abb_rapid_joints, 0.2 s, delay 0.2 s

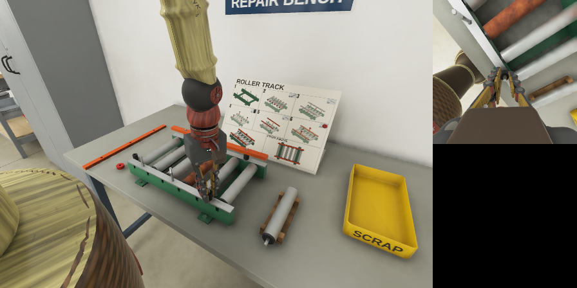R joints -8 16 49 104 0 11 -65, 434 61 90, 0 0 -100, 96 -28 0, 18. Torso joints 380. Camera 174 -271 498, 56 64 -52, 74 -67 -3
MoveAbsJ [-8.5,15.5,48.9,104.1,0.2,11.0,-65.3], vmax, fine, tool0;
g_MoveTo 17.7;
Set_torso [380.2];

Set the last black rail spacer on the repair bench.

MoveAbsJ [-8.4,10.7,46.6,107.2,0.3,15.0,-65.3], vmax, fine, tool0;
g_MoveTo 13.1;
